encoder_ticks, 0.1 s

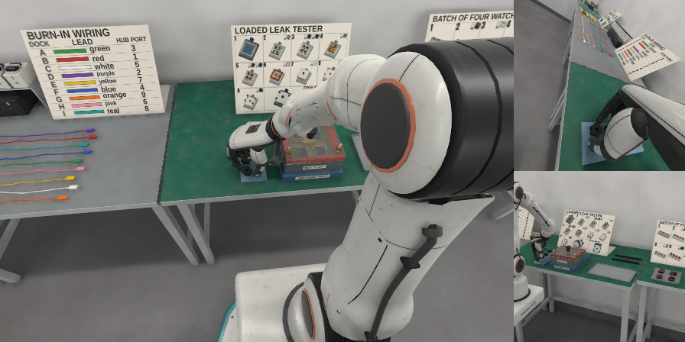R joints 0 5 131 45 45 -115, 492 129 29, -1 1 -100, 50 86 0, 18, tips 22 39 176, 22 94 178, 9 62 106, -14 57 94, -30 55 85. Torso joints 416. Base. Head -6 54. Camera 14 149 673, 59 -6 -81, -10 -99 0
2046,2105,3534,2558,2564,738,18,22,39,176,22,94,178,9,62,106,-14,57,94,-30,55,85,416,0,0,2048,1980,2661

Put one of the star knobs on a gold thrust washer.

2046,2104,3535,2559,2563,737,18,22,39,176,22,93,178,9,62,106,-14,57,94,-29,55,85,416,0,0,2048,1979,2661
